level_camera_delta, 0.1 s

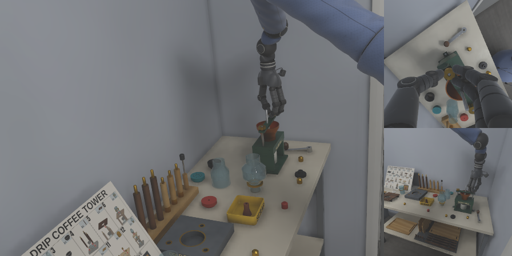R 241 633 1647, 1 100 0, 48 -1 -88, 17, tips 0 -20 176, 15 19 177, -15 19 177. Base. Camera 1620, -5 37 93, 99 13 0

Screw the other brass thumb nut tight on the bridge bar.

R500501499501548499485t500508498i500496499m500494498 B500500500
